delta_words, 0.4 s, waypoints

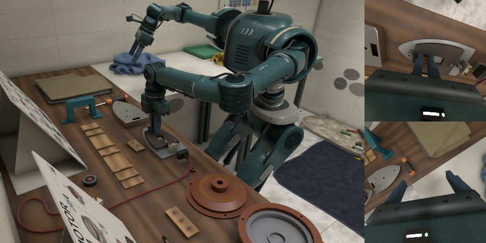R -202 376 1287, -47 87 -13, -26 0 97, 100. L -73 521 897, 0 100 0, 62 0 -78, 13. Base. Camera 558, 2 48 88, 100 -4 0

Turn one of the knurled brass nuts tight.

R down 1 L left 1 down 2 cw 5 close 7 B500500500
